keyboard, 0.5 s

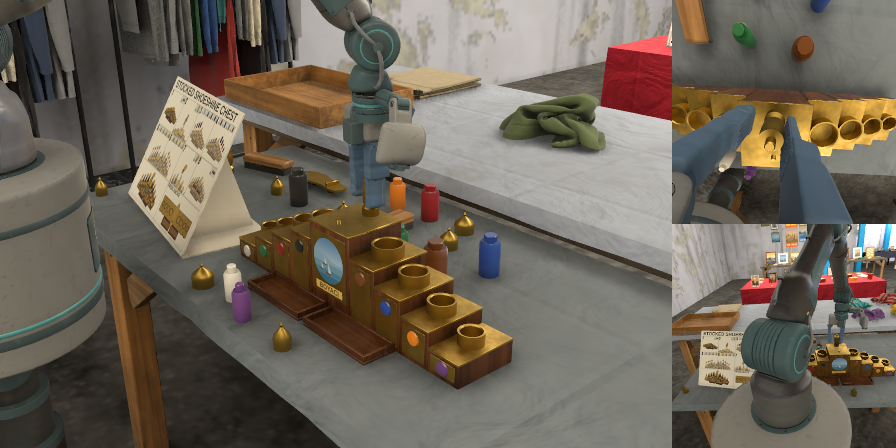R 48 438 1168, 0 100 0, 41 0 -91, 37. Base. Camera 1340, -1 38 92, 100 3 0

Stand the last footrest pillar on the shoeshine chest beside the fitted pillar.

> a3 r49 w3 q1
